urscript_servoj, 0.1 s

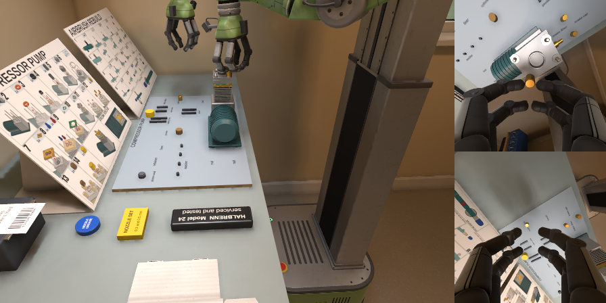R joints 8 -15 70 54 125 142 -33, 492 -255 1010, 0 0 -100, -87 49 0, 26, tips 18 -21 147, 18 21 147, -18 21 147, -18 -21 147. L joints -38 -40 85 60 119 149 -149, 326 6 1000, -10 8 -99, -59 -81 0, 16, tips 19 16 131, 18 -16 131, -18 -10 130, -18 10 130. Torso joints 835. Base. Camera 390 846 1278, -4 -83 -55, -100 5 0
servoj([0.1374, -0.2607, 1.2259, 0.9496, 2.1793, 2.4703, -0.5836]) # right
rq_move(202) # right
set_thumb([0.018, -0.021, 0.147]) # right
set_index([0.018, 0.021, 0.147]) # right
set_middle([-0.018, 0.021, 0.147]) # right
set_ring([-0.018, -0.021, 0.147]) # right
servoj([-0.6624, -0.6905, 1.4865, 1.0539, 2.0800, 2.5961, -2.5949]) # left
rq_move(223) # left
set_thumb([0.019, 0.016, 0.131]) # left
set_index([0.018, -0.016, 0.131]) # left
set_middle([-0.018, -0.010, 0.130]) # left
set_ring([-0.018, 0.010, 0.130]) # left
set_torso([0.835])
set_base([0.000, 0.000, 0.0000])

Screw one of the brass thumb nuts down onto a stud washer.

servoj([0.1372, -0.2631, 1.2402, 0.9438, 2.1698, 2.4829, -0.5929]) # right
set_thumb([0.018, -0.021, 0.146]) # right
set_index([0.018, 0.022, 0.147]) # right
set_middle([-0.018, 0.022, 0.146]) # right
set_ring([-0.018, -0.021, 0.146]) # right
servoj([-0.6408, -0.6667, 1.4263, 1.1304, 2.1095, 2.6433, -2.0904]) # left
rq_move(226) # left
set_thumb([0.019, 0.015, 0.131]) # left
set_index([0.018, -0.015, 0.131]) # left
set_middle([-0.018, -0.013, 0.130]) # left
set_ring([-0.018, 0.014, 0.130]) # left
set_torso([0.832])
set_base([0.000, 0.000, -0.0001])
